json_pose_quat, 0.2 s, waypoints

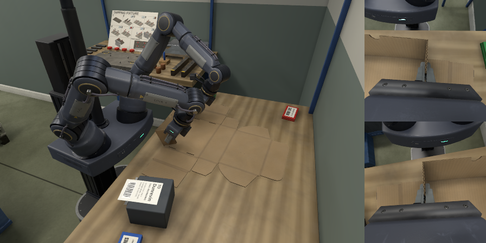R 405 -46 887, -48 0 -88, -1 100 0, 2. L 405 189 888, -48 0 -87, 0 100 0, 2. Base. Camera 805 -650 1471, -40 72 -57, 88 47 -3
{"right": {"position": [0.405, -0.046, 0.887], "rotation": [0.249, 0.003, -0.968, -0.001], "gripper": 0.002}, "left": {"position": [0.405, 0.189, 0.888], "rotation": [0.250, 0.000, -0.968, 0.002], "gripper": 0.002}, "base": [0.000, 0.000, 0.000]}

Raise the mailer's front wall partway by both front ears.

{"right": {"position": [0.412, -0.047, 0.880], "rotation": [0.328, 0.003, -0.945, -0.001], "gripper": 0.000}, "left": {"position": [0.412, 0.189, 0.882], "rotation": [0.329, 0.000, -0.944, 0.002], "gripper": 0.000}}
